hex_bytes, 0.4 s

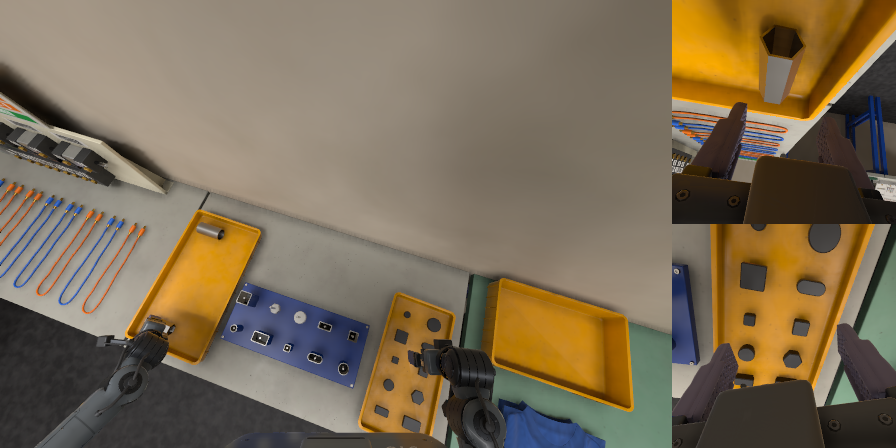R 250 768 -76, 0 100 0, 100 0 0, 94. L -569 853 -15, -58 79 20, -32 0 -95, 66. Base. Head 0 69. Camera 940, 0 93 36, 100 0 0

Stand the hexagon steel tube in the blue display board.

8008008008008008000008127D98227FC7FB80C6E9800800800800800
